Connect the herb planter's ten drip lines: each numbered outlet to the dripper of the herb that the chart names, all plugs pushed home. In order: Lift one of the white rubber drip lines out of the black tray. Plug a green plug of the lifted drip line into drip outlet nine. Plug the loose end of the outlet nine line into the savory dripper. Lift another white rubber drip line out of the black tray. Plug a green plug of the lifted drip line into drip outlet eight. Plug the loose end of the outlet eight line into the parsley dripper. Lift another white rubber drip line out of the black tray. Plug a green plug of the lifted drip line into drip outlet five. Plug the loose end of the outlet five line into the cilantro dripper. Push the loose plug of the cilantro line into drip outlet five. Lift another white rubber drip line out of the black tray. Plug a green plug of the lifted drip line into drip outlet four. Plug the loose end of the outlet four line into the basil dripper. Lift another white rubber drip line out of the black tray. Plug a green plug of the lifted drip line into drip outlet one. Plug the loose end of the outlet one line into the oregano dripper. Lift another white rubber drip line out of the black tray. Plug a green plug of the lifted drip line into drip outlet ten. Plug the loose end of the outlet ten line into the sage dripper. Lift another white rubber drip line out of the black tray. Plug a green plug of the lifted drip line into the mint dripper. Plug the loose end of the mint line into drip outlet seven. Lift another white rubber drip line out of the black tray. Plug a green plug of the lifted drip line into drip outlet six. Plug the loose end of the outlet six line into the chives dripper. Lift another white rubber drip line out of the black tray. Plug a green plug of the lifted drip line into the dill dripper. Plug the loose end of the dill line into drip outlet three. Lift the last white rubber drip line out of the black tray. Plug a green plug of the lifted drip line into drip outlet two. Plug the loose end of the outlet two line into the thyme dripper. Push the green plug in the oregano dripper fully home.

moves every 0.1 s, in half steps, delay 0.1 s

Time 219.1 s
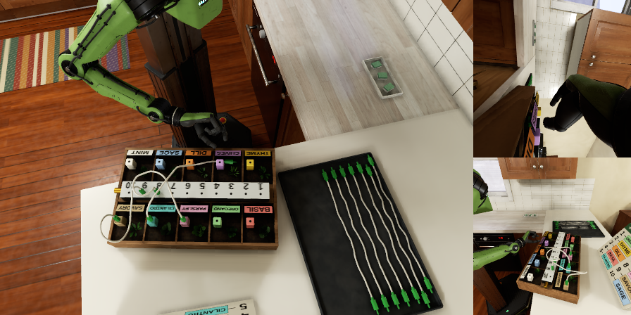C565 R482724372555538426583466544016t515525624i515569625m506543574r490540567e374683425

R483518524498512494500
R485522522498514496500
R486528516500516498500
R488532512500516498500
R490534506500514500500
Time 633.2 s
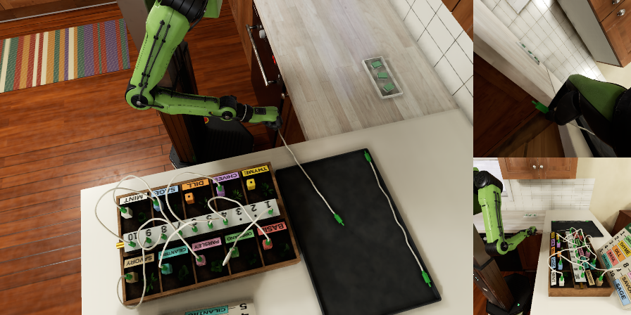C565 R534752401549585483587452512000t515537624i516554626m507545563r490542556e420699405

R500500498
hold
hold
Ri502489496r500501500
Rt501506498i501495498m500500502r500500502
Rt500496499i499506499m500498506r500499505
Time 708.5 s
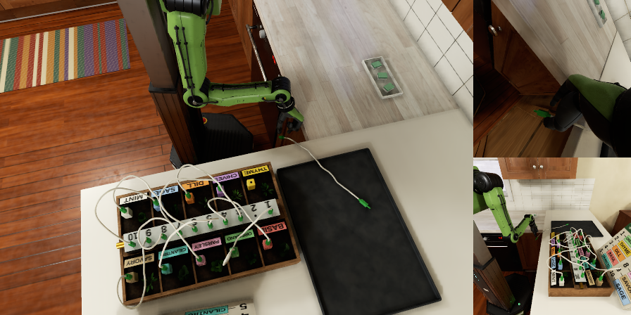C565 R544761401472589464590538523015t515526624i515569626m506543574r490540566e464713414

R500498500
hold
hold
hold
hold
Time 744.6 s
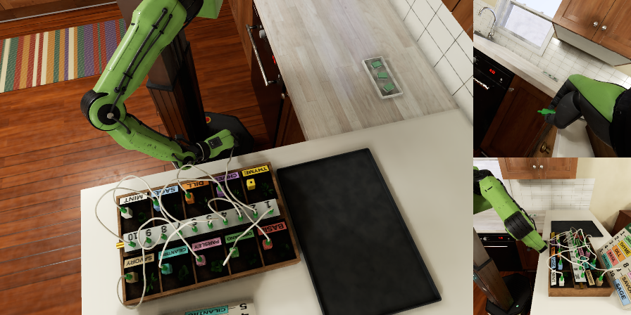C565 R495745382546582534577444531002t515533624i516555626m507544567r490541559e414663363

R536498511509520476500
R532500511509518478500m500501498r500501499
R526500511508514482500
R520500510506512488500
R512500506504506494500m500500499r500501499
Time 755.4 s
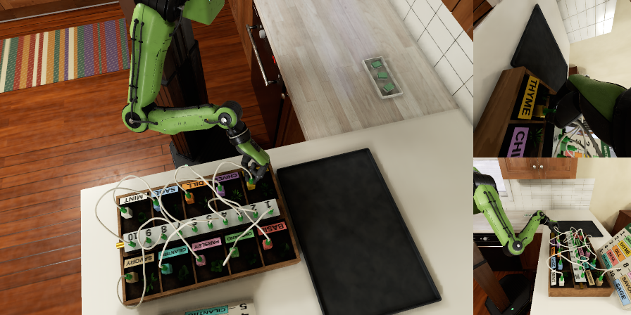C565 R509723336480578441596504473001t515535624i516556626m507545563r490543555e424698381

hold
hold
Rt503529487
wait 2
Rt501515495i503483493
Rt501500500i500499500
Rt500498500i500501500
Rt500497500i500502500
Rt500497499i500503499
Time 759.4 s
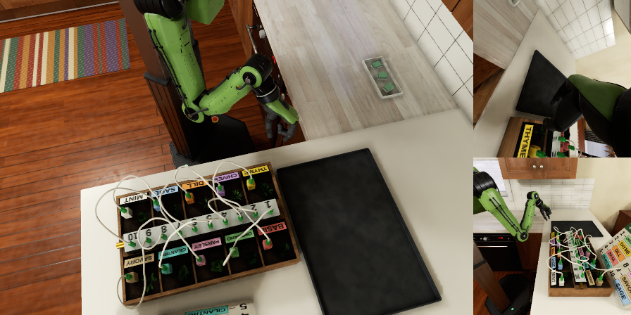C565 R530701357480589460597511477018t515524624i515570625m507544574r490541567e469705390

R510478400490524502500t501513497i502487497m500500498r500500498
R502480398490524500500t499496501i499505501m500500501r500499501
R494484396490526500500
R484488394490526500500
R476492397490526498500
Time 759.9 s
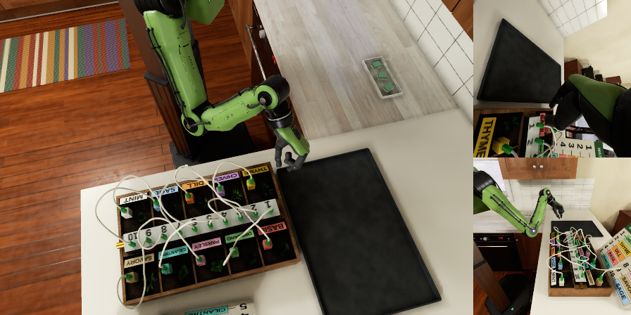C565 R531696330469586459589510455012t515527624i515566625m507544574r490540566e469696373

R468498401488526498500
R462498403488524498500
R458498405488524498500
R450502413488522498500
R440508423488520500500
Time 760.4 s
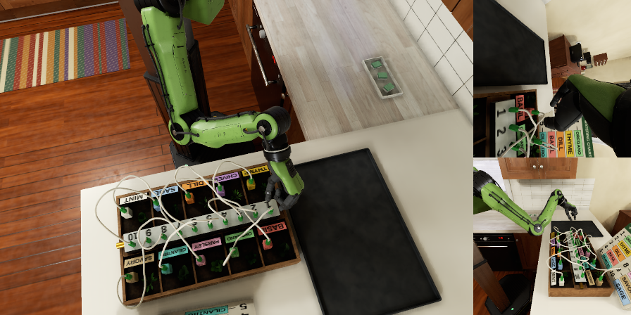C565 R521695304460582459576504435015t514526624i515568625m507544574r490540566e460687362

R433516438486516504500
R429520448486512506500
R433528460488508506500
R445538469492506504500
R462548479
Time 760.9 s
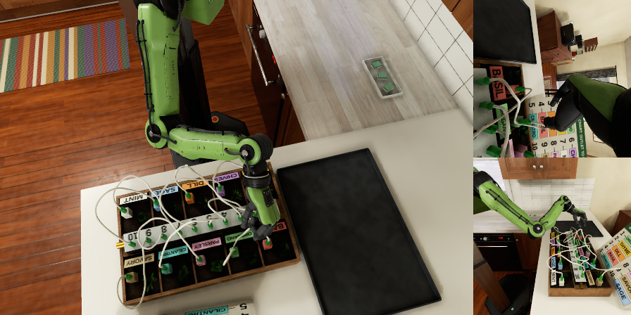C565 R503701289452576456567500426015t514526624i515568625m507544574r490540566e445683358

R478554487
R490554494502498500500
R496546496
R496538496502498498500
R496532496502498498500
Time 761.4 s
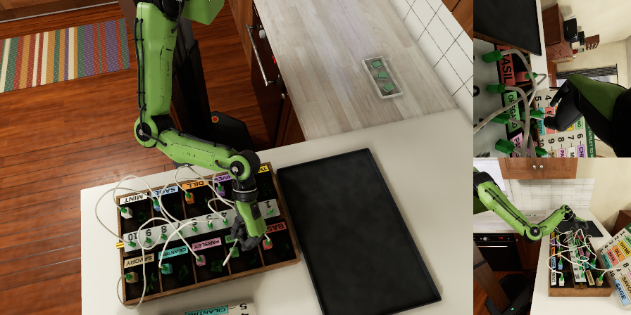C565 R499714286452576456568500426015t514526624i515568625m507544574r490540566e441685360

R498524498
hold
R500502500
hold
hold
hold
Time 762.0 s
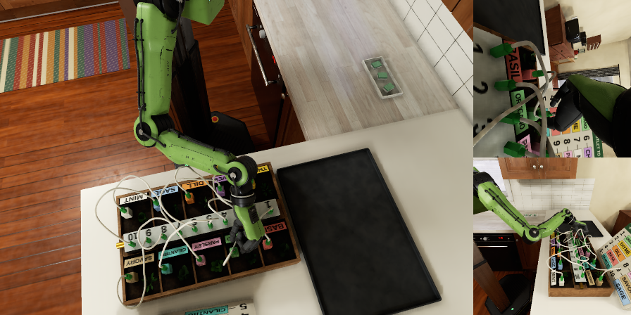C565 R498718286453577456568500427015t514526624i515568625m507544574r490540566e440686361

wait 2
R498506496
R494512492
R492514490
R490514490
R492514492
R492512494
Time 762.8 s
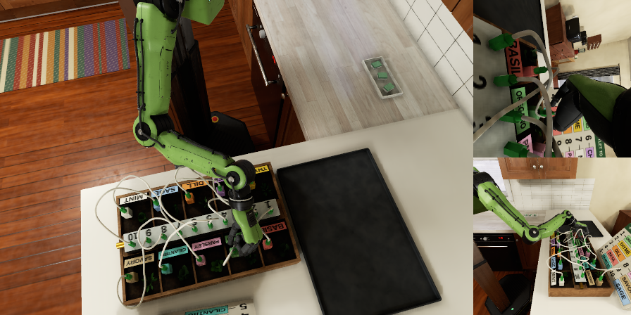C565 R496721284453577456568500427015t514526624i515568625m507544574r490540566e439686361

hold
R498502498
hold
hold
Rt500505500i500497500
Ri500496500
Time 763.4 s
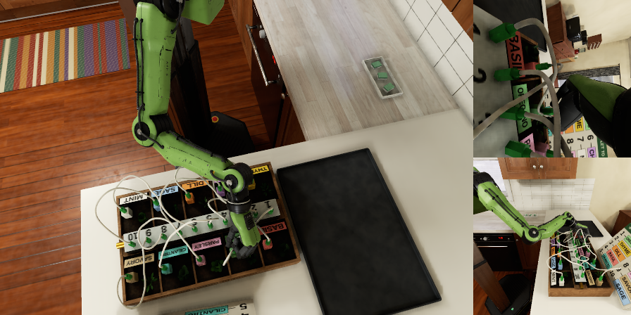C565 R495722283453577456568500427015t514526624i515568625m507544574r490540566e439686361

Rt500505500i500496500
Rt500504500i500496500
Rt500504500i500496500
Rt500504500i500495500
Rt500504500i500495500
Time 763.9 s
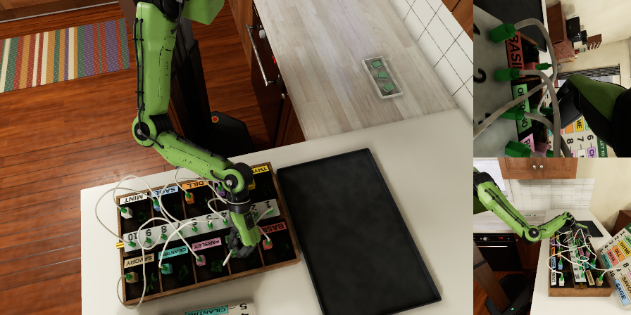C565 R495722283453577456568500427005t515533624i515562625m507544574r490540566e439686361

Rt500504500i500495500
Rt500501499i500498499
Rt501505498i501494498m500500499r500501499
Rt502510496i502490496m500500497r500500497
Rt501511497
Ri502490497m500500497r500500497
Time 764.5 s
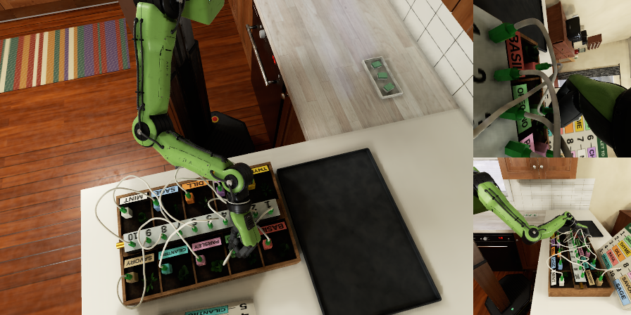C565 R495722283453577456568500427001t515535624i516558625m507544572r490540564e439686361

Rm500500497r500500497
Rm500500497r500500497
Rm500500497r500500497
hold
Ri501490496m500500497r500501497
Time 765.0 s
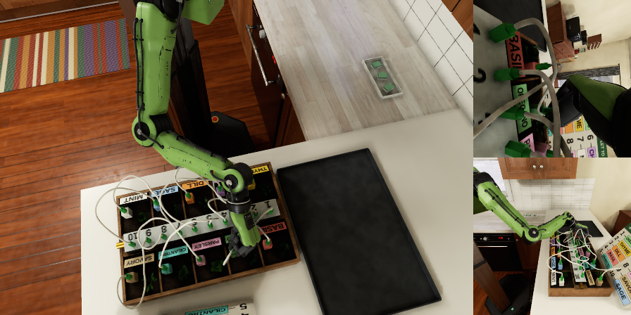C565 R495722283453577456568500427001t515535624i516558625m507544567r490541558e439686361

hold
Rt502513496i502487495m500500497
R498500504t503522491i504478491r500501499
R494502506t504529487i506472486m500501498
R494508504r500501499
R496512502i506471485m500501499r500501499
R496512502m500500499r500501499
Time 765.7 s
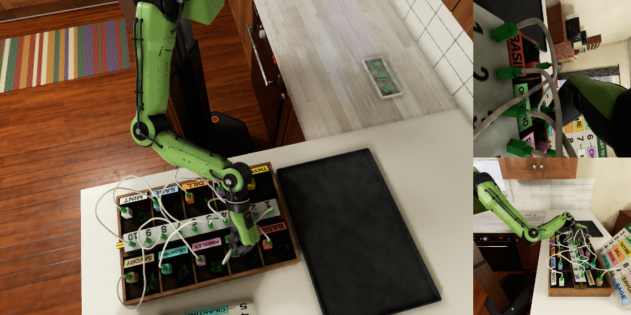C565 R495723283453577456568499427000t515537624i516559625m507545564r490542557e438686361

hold
hold
hold
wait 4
R494512502
R492516502
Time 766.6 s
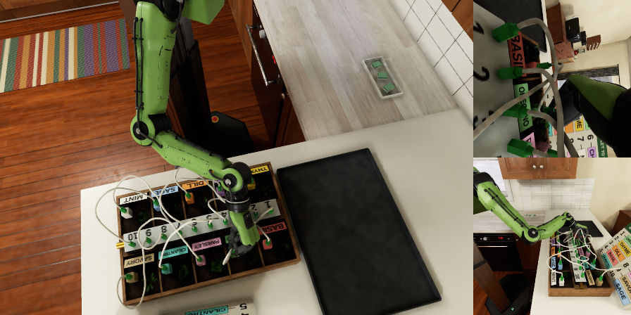C565 R495723283454577455569499427000t515537623i516559625m507545563r490543556e438686361

R492522502
R492526502504500502500
R492526502
R490526502
hold
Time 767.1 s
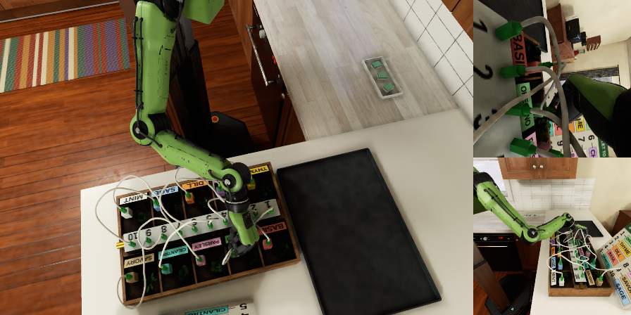C565 R495724284454577455569499428000t514538623i516560625m507545563r490543556e438686361

R492524500504502502500
R494522500
R496510500
R500498498502502502500
R500498498
hold
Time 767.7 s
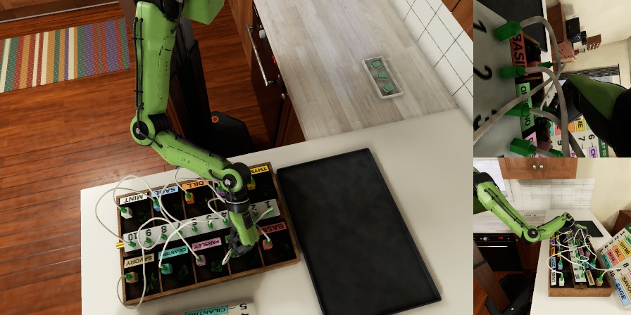C565 R495723283453577456568499427000t515538623i516559625m507545563r490543556e438686361

Rt504527487i506471486
hold
hold
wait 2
R498498502
R498496502
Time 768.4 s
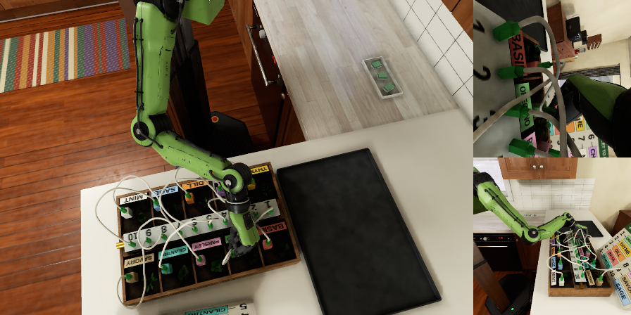C565 R495723283453577456568500427000t515538623i516560625m507545563r490543556e438686361

R500494500500500502500
hold
R500496502t502527487
hold
hold
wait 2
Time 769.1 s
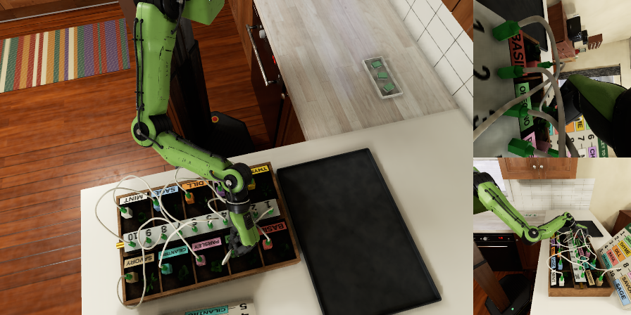C565 R495723283453576456568500427000t515538623i516559625m507545563r490543556e438686361

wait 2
Rt501514495i503484495
Rt500501500i500499500
Rt500498500i500501500
Rt500497500i499502500
Rt500497499i500503499
Rt500491500i500507499m500500502r500499502
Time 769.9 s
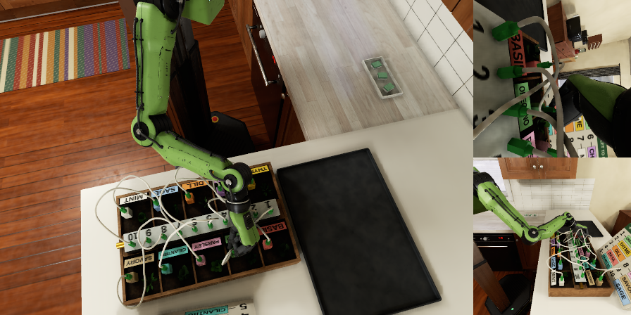C565 R495723283453576456568500427003t515535623i515562626m507545563r490543556e438686361

Rt500487500i500512499m500501504r500499505
Rt500489501i499508500m500499504r500499505
Rt500493501m499500506r500499506
Rm499500505r500499505
Rm500500505r500499504
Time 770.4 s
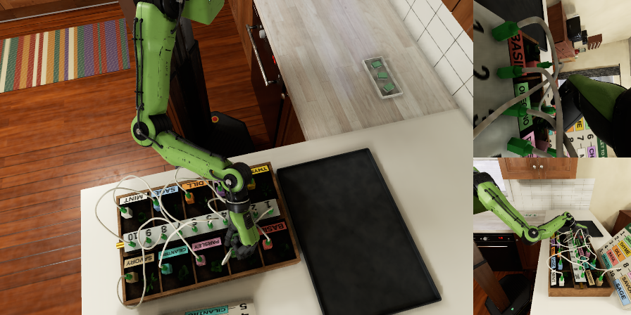C565 R495723283453576456568500427022t515522624i515573625m506545569r490541562e438686361

Rm500500502
R504492506m500500502
R512478512m500500502r500500501
R520458516
R522440515498502500500m500499501
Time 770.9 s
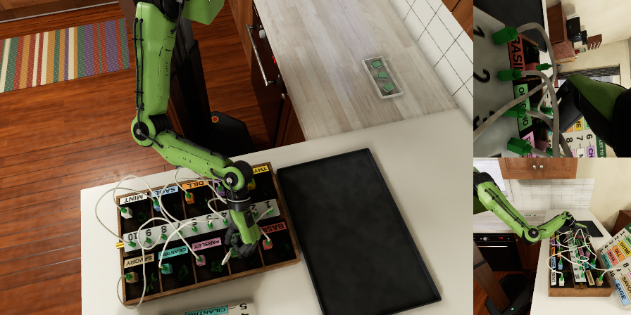C565 R496720285453576456568500427022t515521624i515573625m506544573r490540566e439686361

R522424515498502502500m500499501
R522412513498502502500
R537420523502500500500
R559442537508496496500
R575462550512490492500
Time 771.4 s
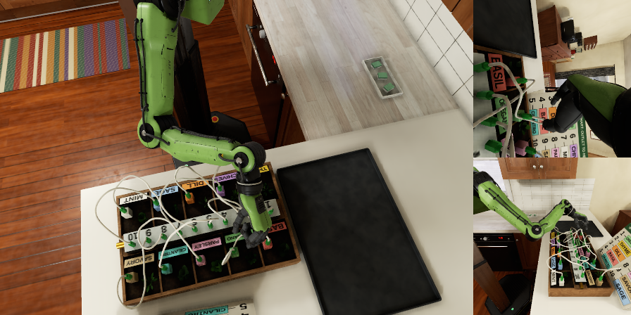C565 R504700290452576456568500426022t515521624i515573625m506543574r490540566e449684358

R579474562512486494500
R570484572512482496500
R558492585512478500500
R548498593512476502500
R542500597510474502500
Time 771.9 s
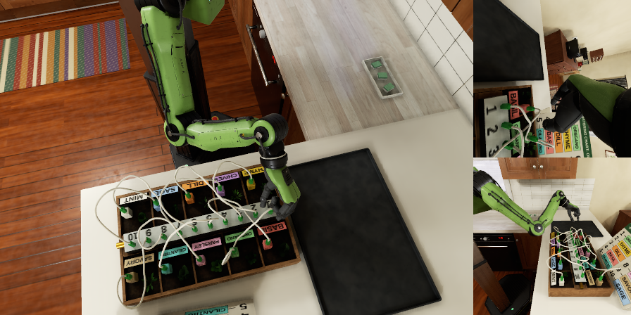C565 R523696308462582458579505438022t515521624i515573625m506543574r490540566e464690365

R536500599510474502500
R532498601510474500500
R528496603510476496500
R522498604510478492500
R516500602510480488500
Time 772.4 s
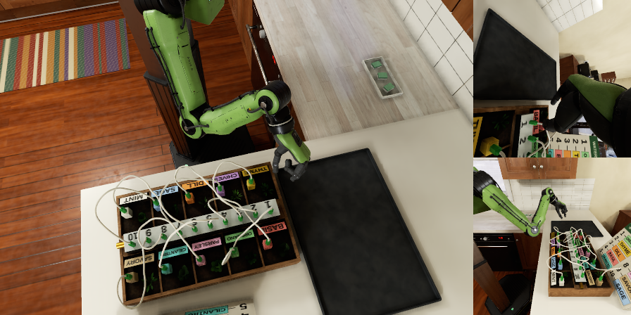C565 R532695335473586457591508459022t515521624i515573625m506543574r490540566e471699378

R510498596508484486500
R504498582508488486500
R501498564508492488500
R501498542506494492500
hold
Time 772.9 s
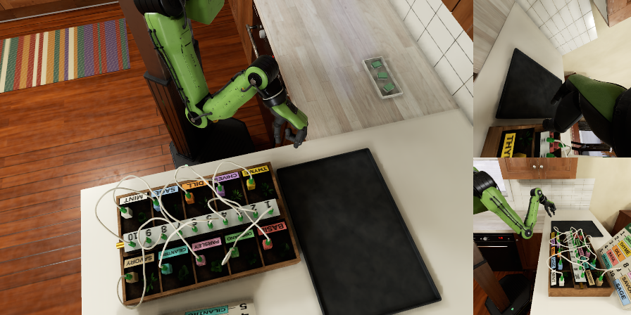C565 R535694356489591460595499470022t515521624i515573625m506543574r490540566e471705390

hold
hold
R500500500
hold
hold
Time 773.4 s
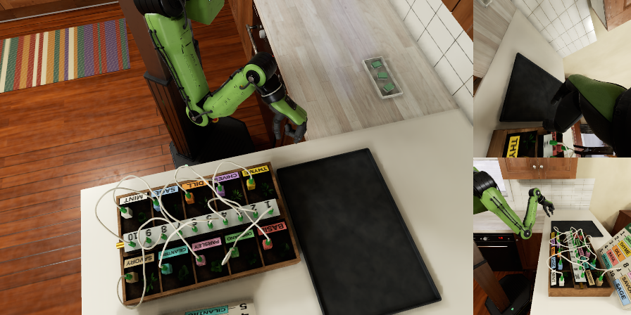C565 R535695357490591461596498471022t515521624i515573625m506543574r490540566e471705391

hold
hold
hold
hold
hold
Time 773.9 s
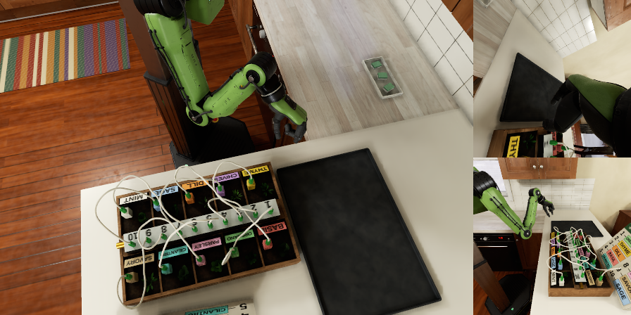C565 R535695357490591461596499471022t515521624i515573625m506543574r490540566e471705391

done
